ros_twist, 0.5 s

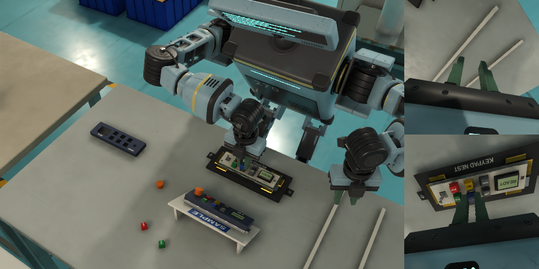R 435 36 55, 0 -1 -100, -1 100 -1, 13. L 453 339 128, -1 0 -100, -49 87 0, 30. Base. Camera 1125 365 1042, -55 -38 -75, -54 84 -3

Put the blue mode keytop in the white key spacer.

right_twist: {linear: {x: 0.001, y: 0.000, z: -0.020}, angular: {x: 0.02, y: 0.00, z: 0.00}}
right_gripper: {position: 0.008}
left_twist: {linear: {x: 0.000, y: 0.000, z: 0.000}, angular: {x: 0.00, y: 0.00, z: 0.00}}
left_gripper: {position: 0.030}
cmd_vel: {linear: {x: 0.000, y: 0.000}, angular: {z: 0.000}}
